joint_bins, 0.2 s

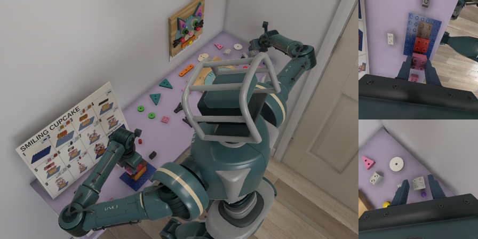R joints 75 90 -104 62 -78 29 5, 388 -764 53, 48 -32 -82, -56 -83 0, 45. L joints 66 51 -74 129 77 -97 -12, 336 173 101, -1 0 -100, -100 -5 1, 31. Torso joints 383. Base. Camera -244 543 1322, 39 -44 -81, -74 -67 0

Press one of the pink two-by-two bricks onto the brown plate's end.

128 128 128 128 128 128 128 104 126 128 126 127 125 130 127 0 128 128 128 128
